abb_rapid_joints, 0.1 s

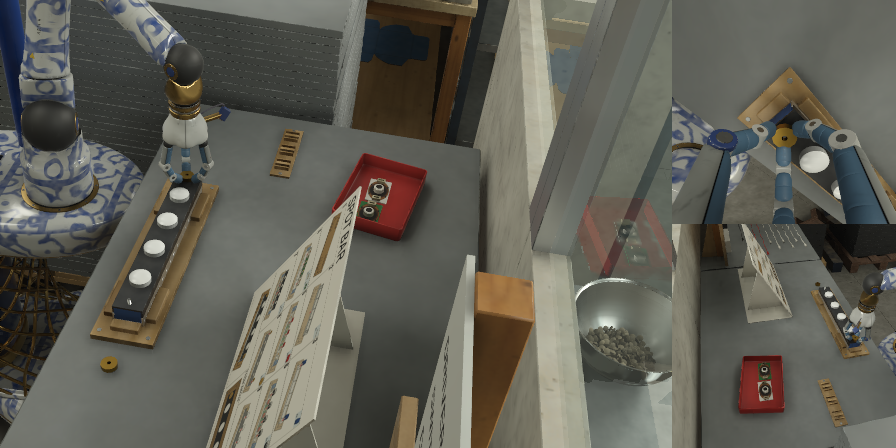R joints 78 -17 60 129 17 61 49, 345 -43 68, 0 0 -100, 24 -97 0, 21, tips 0 -18 147, 17 9 147, -16 8 146. Torso joints 408. Base. Camera 652 -1353 1110, 0 76 -65, 99 8 10
MoveAbsJ [78.2,-17.0,60.2,128.8,16.8,60.9,48.8], vmax, fine, tool0;
g_MoveTo 21.0;
Set_thumb [0.0,-18.5,146.6];
Set_index [16.8,9.3,146.7];
Set_middle [-15.7,8.4,146.2];
Set_torso [408.4];
Set_base [0.0,0.0,0.0];

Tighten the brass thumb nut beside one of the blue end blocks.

MoveAbsJ [85.9,-22.4,64.5,128.9,22.5,62.6,70.3], vmax, fine, tool0;
g_MoveTo 5.9;
Set_thumb [0.0,-4.7,140.4];
Set_index [-0.2,0.5,137.6];
Set_middle [-0.6,0.7,138.2];
Set_base [-0.1,-0.2,0.0];
